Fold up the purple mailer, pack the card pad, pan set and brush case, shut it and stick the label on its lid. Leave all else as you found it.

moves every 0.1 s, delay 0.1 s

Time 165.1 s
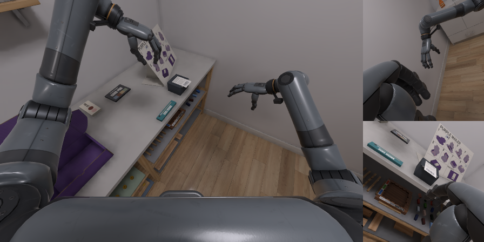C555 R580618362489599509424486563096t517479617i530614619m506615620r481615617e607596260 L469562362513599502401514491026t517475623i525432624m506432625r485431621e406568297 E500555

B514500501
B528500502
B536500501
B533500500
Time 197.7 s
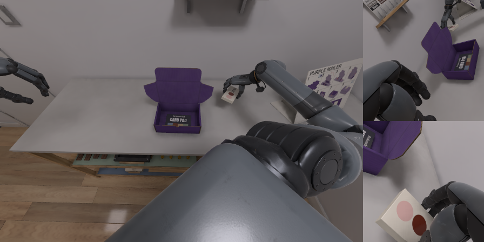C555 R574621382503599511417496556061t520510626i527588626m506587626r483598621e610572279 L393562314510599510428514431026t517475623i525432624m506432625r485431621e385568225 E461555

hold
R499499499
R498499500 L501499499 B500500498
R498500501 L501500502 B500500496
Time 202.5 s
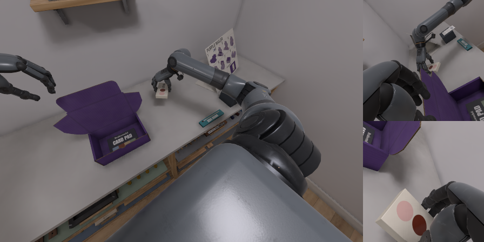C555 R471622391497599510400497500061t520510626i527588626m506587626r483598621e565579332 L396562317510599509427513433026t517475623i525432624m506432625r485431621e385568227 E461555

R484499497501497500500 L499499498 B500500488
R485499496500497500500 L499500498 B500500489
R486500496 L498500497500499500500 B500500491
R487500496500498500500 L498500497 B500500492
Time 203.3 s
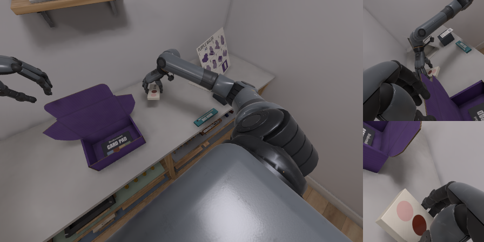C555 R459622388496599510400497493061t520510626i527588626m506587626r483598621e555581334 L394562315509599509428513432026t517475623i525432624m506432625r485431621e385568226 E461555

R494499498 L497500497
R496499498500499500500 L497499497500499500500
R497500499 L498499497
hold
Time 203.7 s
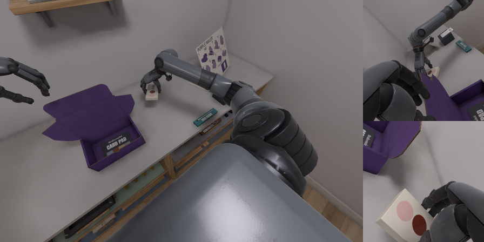C555 R457621388496599510400497492061t520510626i527588626m506587626r483598621e554581335 L393562314509599509428513431026t517475623i525432624m506432625r485431621e385568225 E461555

hold
hold
E512500
E538500
E572500
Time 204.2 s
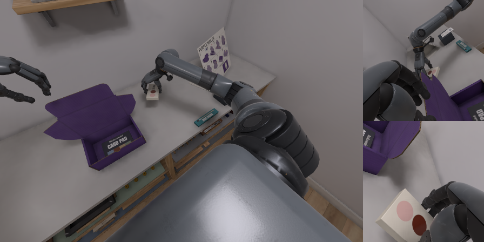C555 R465622390496599510400497497061t520510626i527588626m506587626r483598621e559581332 L398562319510599509425513435026t517475623i525432624m506432625r485431621e384568230 E464555

E601500
E614500
E609500
E585500
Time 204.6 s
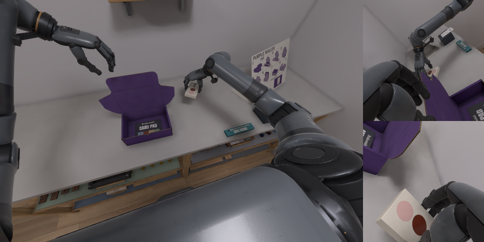C555 R528622391501599511406497535061t520510626i527588626m506587626r483598621e593581302 L439562351512599504406513468026t517475623i525432624m506432625r485431621e393568274 E486555

E551500
hold
hold
hold
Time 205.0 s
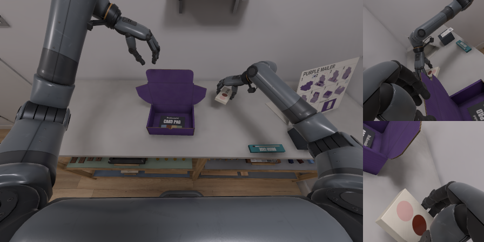C555 R565622380503599510417497556061t520510626i527588626m506587626r483598621e607581278 L469562362513599501401513491026t517475623i525432624m506432625r485431621e406568298 E500555

hold
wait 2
R488500482499508499500
R475500465498516499500
R468500458499518499500
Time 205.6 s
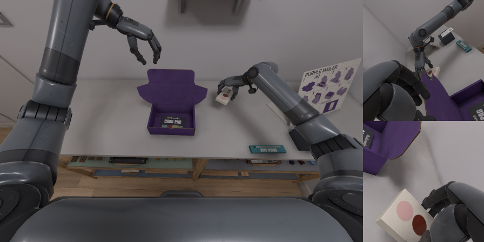C555 R563622377504599509420498560061t520510626i527588626m506587626r483598621e609581275 L469562362513599501401513491026t517475623i525432624m506432625r485431621e406568297 E500555

R467499461499517499500
R468501466499516500500
R469502471499515500500
R468501475499515500500
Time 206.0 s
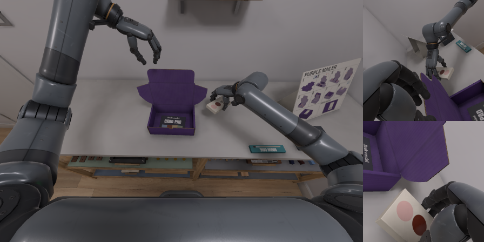C555 R550622361508599507438499578061t520510626i527588626m506587626r483598621e612586266 L469562362513599501401513491026t517475623i525432624m506432625r485431621e406568298 E500555

R466500477500514500500
R464500481501513500500
R462500485502513500500
R458499490503512500500
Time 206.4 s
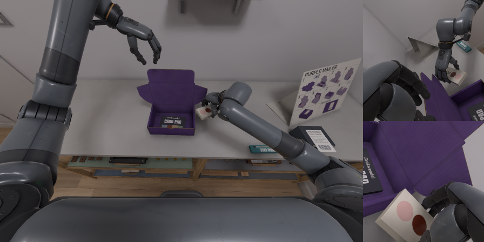C555 R533622350509599506458498591061t520510626i527588626m506587626r483598621e603596267 L469562362513599501401513491026t517475623i525432624m506432625r485431621e406568298 E500555

R455499493503512499500
R452498494502512499500
R450497494501513499500
R449497494500514498500
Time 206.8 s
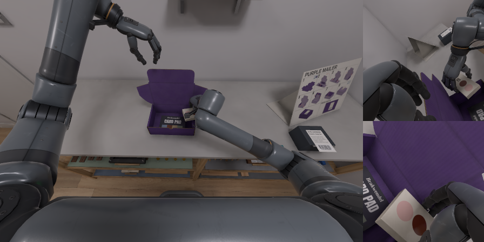C555 R513621346511599508476495597061t520510626i527588626m506587626r483598621e585603277 L469562362513599501401513491026t517475623i525432624m506432625r485431621e406568298 E500555

R448497494499514498500
R449501498498514499500
R454505501498514499500
R472504502499509500500
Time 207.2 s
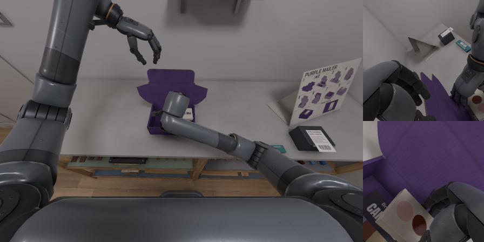C555 R494621345514599504496497600061t520510626i527588626m506587626r483598621e566605284 L469562362513599501401513491026t517475623i525432624m506432625r485431621e407568298 E500555

hold
R502500500
hold
L501500500
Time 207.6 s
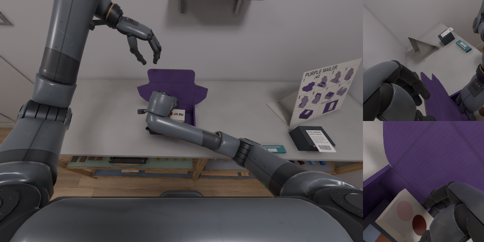C555 R487622345515599502504498600061t521510626i527588626m506587626r483598621e558604286 L469562362513599501401513491026t517475623i525432624m506432625r485431621e407568298 E500555

hold
R499504504 L499500500
R501513512
R502522513e502499501
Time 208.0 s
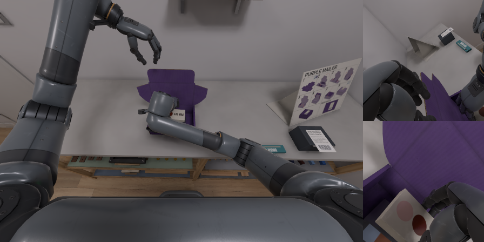C555 R487623346515599502503498600061t521510626i527588626m506587626r483598621e558604286 L470562362513599501401513491026t517475623i525432624m506432625r485431621e407568298 E500555

R501528508e504501498
R500531503500500500500e503504495
R500532501e502506494
R500527500e501505494
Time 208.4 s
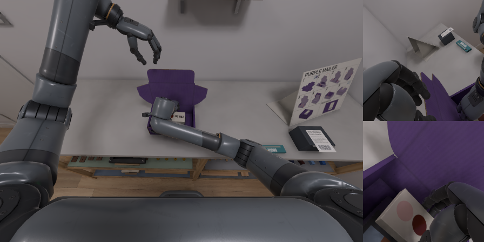C555 R487636350515599501503498600061t521510626i527588626m506587626r483598621e559606285 L469562362513599501401513491026t517475623i525432624m506432625r485431621e407568298 E500555

R500519500e501503496
R500511499
hold
hold
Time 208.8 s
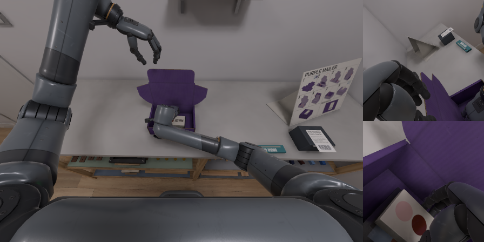C555 R487643350515599502503498600061t520510626i527588626m506588626r483598621e560606284 L469562362513599501401513491026t517475623i525432624m506432625r485431621e407568298 E500555

hold
E498500
E482500
E452500
E418500
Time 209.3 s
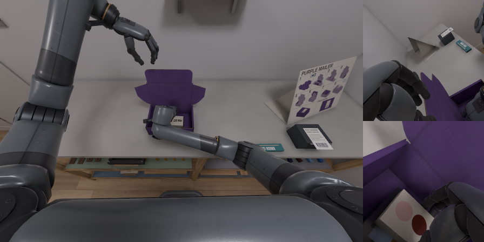C555 R482643349515599502499498600061t520510626i527588626m506588626r483598621e558606286 L464562361513599502402513488026t517475623i525432624m506432625r485431621e404568294 E498555

E393500
E385500
E397500
E425500
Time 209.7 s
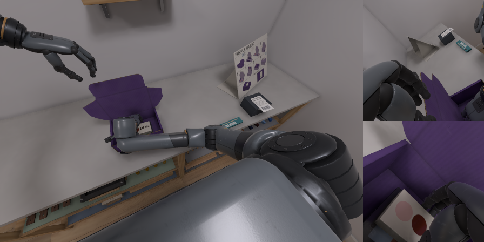C555 R433643331512599508457498590061t520510626i527588626m506588626r483598621e528606305 L412562334511599507416513447026t517475623i525432624m506432625r485431621e386568248 E473555

hold
hold
hold
hold
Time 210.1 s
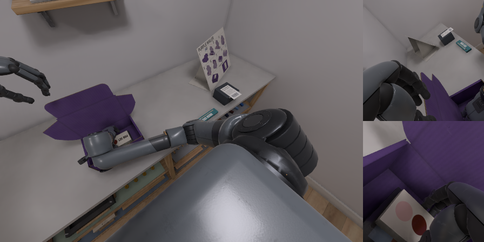C555 R415643316511599511440498580061t520510626i527588626m506588626r483598621e513606309 L394562315509599509428513432026t517475623i525432624m506432625r485431621e385568225 E461555

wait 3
Rt501515500i499492500m500494500
Rt500501500i500499500m500499500
Rt500499500i500501500m500501500r500501500
R500501500t500499500i500502500m500502500r500502500
Rt500499500i500502500m500502500r500503500
Rt500498501i500503500m500503500r500504500
Rt499491499i501506500m500508499
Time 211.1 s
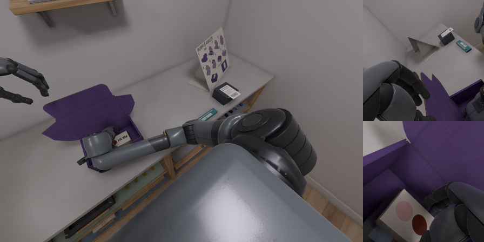C555 R415644315511599510440498580067t520507626i528590626m506590626r483601621e513606309 L393562314509599509428513431026t517475623i525432624m506432625r485431621e385568225 E461555

Rt497485498i501506500m500509499r500501500
Ri500505499r500498500
Rt498493498m500503499r500496500
Rt499499499i500502499
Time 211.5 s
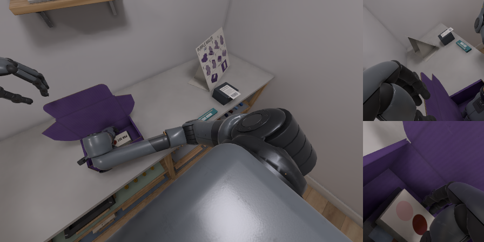C555 R415644315510599511440498580086t518495624i528597625m506598626r482602621e513606309 L393562314509599509428513431026t517475623i525432624m506432625r485431621e385568225 E461555

Rt499502500
Ri500501500
hold
R500495500
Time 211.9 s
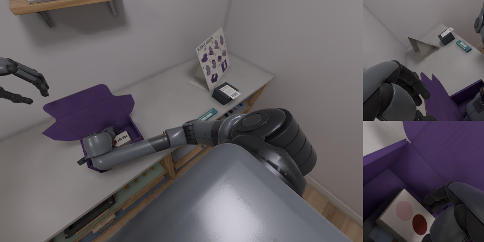C555 R415644315510599511440498580087t517495624i528599625m506599625r483599621e513606309 L393562314509599509428513431026t517475623i525432624m506432625r485431621e385568225 E461555

R501486500
R501474499t500499500
R501464498
R503459495
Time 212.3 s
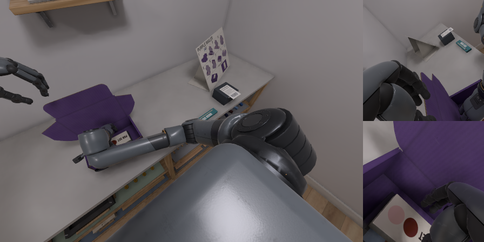C555 R415633315510599511440498580088t517494624i528599625m506599625r483599621e511605310 L393562314509599509428513431026t517475623i525432624m506432625r485431621e385568225 E461555

R509459489
R521466494e506498506
R539480508498500500500e528503511
R552493520497500500500
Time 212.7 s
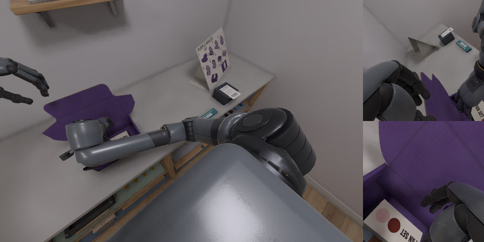C555 R422620313510599510440498580088t517494624i528599625m506599625r483599621e512604312 L393562314510599509428513431026t517475623i525432624m506432625r485431621e385568225 E461555

R557501525497500500500
R556505525497500500500
R554507524
R552508524498499500500e561497500
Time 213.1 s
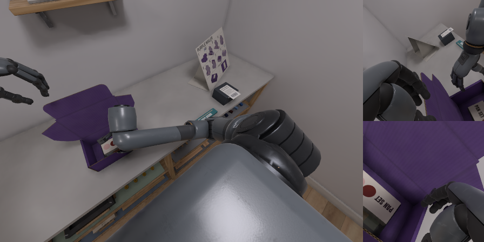C555 R448621324509599506440501580088t517494624i528599625m506599625r483599621e541608314 L393562314509599509428513431026t517475623i525432624m506432625r485431621e385568224 E461555

R552509525e564492496
R553509526499500501500e565488489
R554509526499500501500
R554510525500500501500
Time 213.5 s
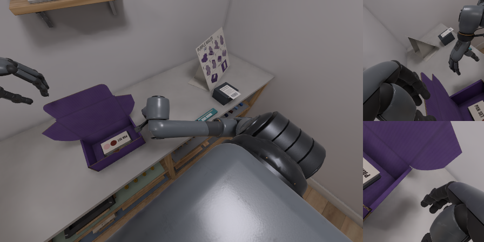C555 R468624334507600503439502579088t517494624i528599625m506599625r483599621e562605312 L393562314509599509428513431026t517475623i525432624m506432625r485431621e385568224 E461555

R553510525501500502500
R553509525
R554507525500499501500
R555506524500499502500
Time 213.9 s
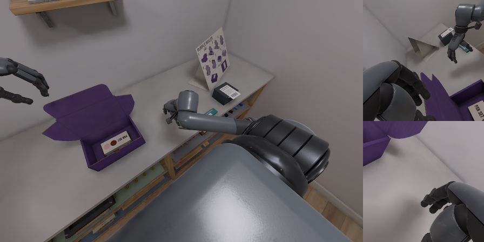C555 R494628347505600504438500578088t517494624i528599625m506599625r483599621e593591298 L393562314509599509428513431026t517475623i525432624m506432625r485431621e385568225 E461555

R557504522501500502500
R557502520501500501500
R557502519500500501500
R557504519
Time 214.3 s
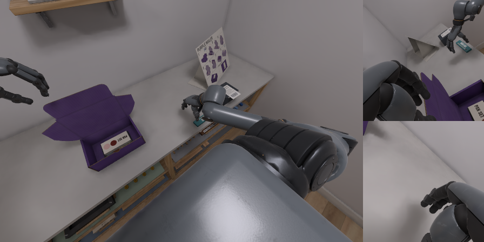C555 R519630356502600504437498578088t517494624i528599625m506599625r483599621e606580281 L393562314509599509428513431026t517475623i525432624m506432625r485431621e385568225 E461555

R556508518500500501500
R543508513
R521504506
hold
